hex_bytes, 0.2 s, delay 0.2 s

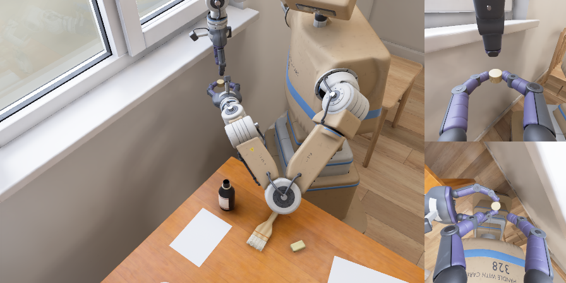R -16 732 1017, 0 100 0, -18 0 98, 42, tips 0 -30 146, 0 29 147. L -15 803 1012, -18 21 96, 98 0 18, 18, tips 0 18 146, 0 -17 146. Camera 937, -4 73 68, 100 5 0

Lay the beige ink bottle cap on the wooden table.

804802802800800800AA48008008008008008007FF7FC803800800800F89800800800800800800
